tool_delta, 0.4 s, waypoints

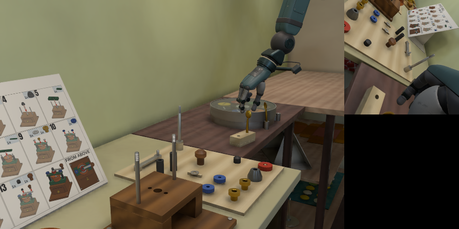R 246 276 1106, -9 98 15, -87 0 -50, 18, tips 16 24 124, 15 70 125, 6 43 74. Base. Camera 1250, 0 26 97, 100 1 0

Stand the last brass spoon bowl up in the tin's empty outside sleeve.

R503499513500500500489t500510498i501489498m500500499 B500500500
